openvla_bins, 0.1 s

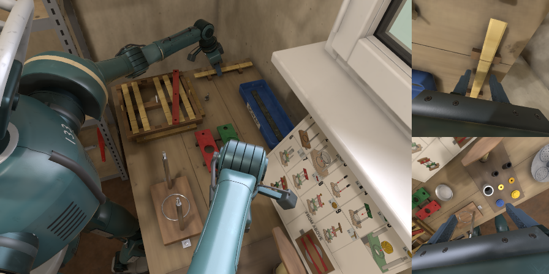R 50 164 595, -1 60 80, -2 80 -60, 110. L 48 -285 1232, 27 49 83, -33 -76 56, 42. Base. Camera 845, 1 -60 -80

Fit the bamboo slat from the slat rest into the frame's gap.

128 128 128 128 128 128 255 128 129 129 128 128 128 97 128 128 128
